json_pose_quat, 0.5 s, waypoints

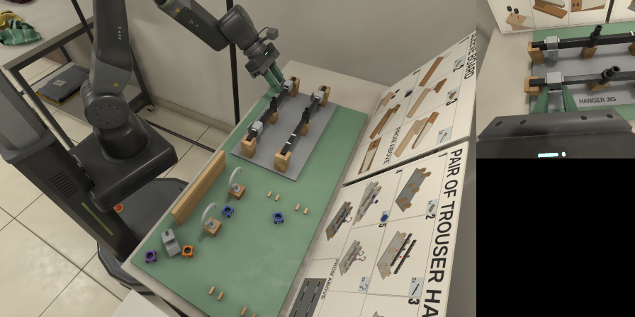R 495 -294 77, 18 -64 -74, -96 -27 0, 25. Base. Camera -84 -746 630, 40 48 -78, 72 -69 -5
{"arm": {"position": [0.495, -0.294, 0.077], "rotation": [0.216, 0.744, -0.563, 0.287], "gripper": 0.025}, "base": [0.000, 0.000, 0.000]}

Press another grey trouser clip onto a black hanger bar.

{"arm": {"position": [0.495, -0.295, 0.057], "rotation": [0.205, 0.749, -0.568, 0.273], "gripper": 0.000}}
